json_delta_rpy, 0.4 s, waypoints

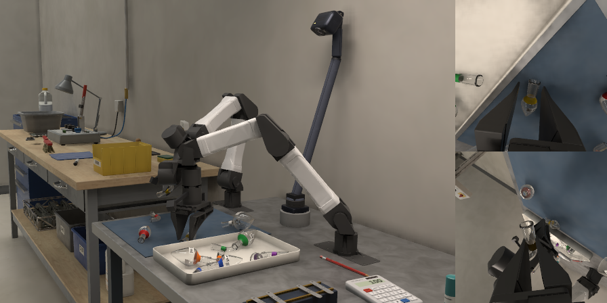R 399 -155 975, 47 72 -51, -69 -7 -72, 14. L 428 33 881, -2 1 -100, 50 -86 -2, 37. Camera 1057 1299 1331, -51 -85 -14, -85 52 1

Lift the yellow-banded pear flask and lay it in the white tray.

{"right": {"grip": 0.14}, "left": {"position": {"x": 3.3, "y": -2.9, "z": -9.2}, "rotation": {"roll": -0.6, "pitch": -0.8, "yaw": -0.1}, "grip": 0.36}}
